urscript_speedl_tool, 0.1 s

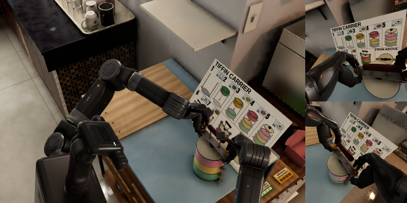R 274 891 591, -26 96 14, 47 0 88, 32, tips 15 23 124, 24 70 125, 6 70 125, -10 40 64, -21 39 59. L 194 892 712, 26 95 -14, -47 0 -88, 32, tips 15 -23 124, 24 -70 125, 6 -70 125, -10 -41 65, -22 -39 59. Base. Camera 1088, 1 73 69, 100 -1 0

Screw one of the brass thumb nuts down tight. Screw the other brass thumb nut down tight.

speedl(in_tool([0.012, -0.003, -0.005, 0.00, 0.00, 0.00]), a=5) # right
rq_move(170) # right
set_thumb([0.000, 0.000, 0.000]) # right
set_index([0.000, 0.000, 0.000]) # right
set_middle([0.000, 0.000, 0.000]) # right
set_ring([0.000, -0.001, 0.013]) # right
set_little([0.000, 0.000, 0.000]) # right
speedl(in_tool([-0.005, 0.001, 0.000, 0.00, 0.00, 0.00]), a=5) # left
rq_move(169) # left
set_thumb([0.000, 0.000, 0.000]) # left
set_index([0.000, 0.000, 0.000]) # left
set_middle([0.000, 0.000, 0.000]) # left
set_ring([0.000, 0.000, 0.000]) # left
set_little([0.000, 0.000, 0.000]) # left
set_base([0.000, 0.000, 0.00])
